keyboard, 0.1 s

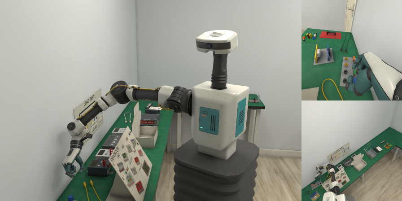R -372 763 1210, 33 91 -25, -58 -1 -81, 11, tips 17 28 106, 18 65 108, 6 44 74, -10 40 66, -22 39 60. Base. Camera 920, 0 30 96, 100 1 0

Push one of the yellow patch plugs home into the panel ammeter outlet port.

> d2 f11 w10 i1 j1
